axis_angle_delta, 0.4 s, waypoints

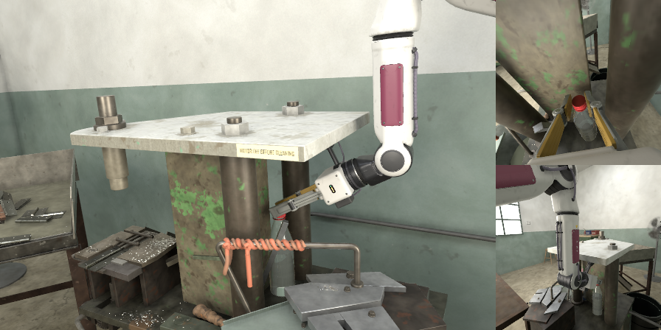R 478 -436 220, 69 -54 -47, -62 -79 0, 29. Camera 738 384 547, -22 -94 -25, -97 24 -7

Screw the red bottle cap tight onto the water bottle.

position: -0.4 0.4 -2.2; rotation: 0.12 0.14 -0.98 16.2; gripper: 0.0
